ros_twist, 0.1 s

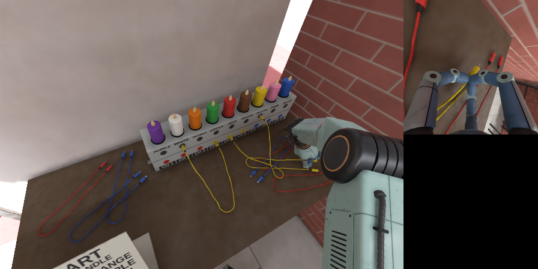R 638 2 37, 25 -55 -80, -62 -72 30, 2, tips 0 -11 133, 5 2 130, -8 7 132. Base. Head 30 51. Camera 39 249 714, 54 32 -78, 51 -86 0

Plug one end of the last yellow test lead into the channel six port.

twist: {linear: {x: -0.002, y: -0.001, z: 0.049}, angular: {x: 0.00, y: 0.00, z: 0.00}}
gripper: {position: 0.000}
thumb: {thumb_x: 0.000, thumb_y: 0.011, thumb_z: 0.000}
index: {index_x: -0.001, index_y: -0.011, index_z: -0.009}
middle: {middle_x: 0.010, middle_y: -0.009, middle_z: 0.000}
cmd_vel: {linear: {x: 0.000, y: 0.000}, angular: {z: 0.00}}
head: {pan: 0.00, tilt: 0.00}
